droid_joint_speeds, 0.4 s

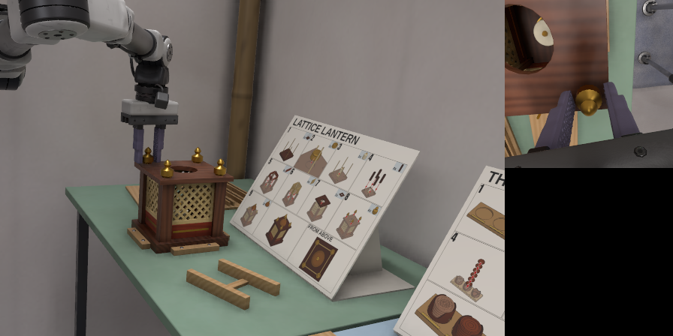R joints 86 107 -87 141 -76 79 134, 535 -74 166, 0 1 -100, -99 -16 0, 33. Torso joints 663. Base. Camera 160 -1197 420, 48 85 -22, 88 -47 9

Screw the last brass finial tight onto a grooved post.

[-0.03, -0.21, 0.07, 0.00, -0.09, 0.22, -2.12, 0.70, 0.000, 0.000, 0.000, 0.000]
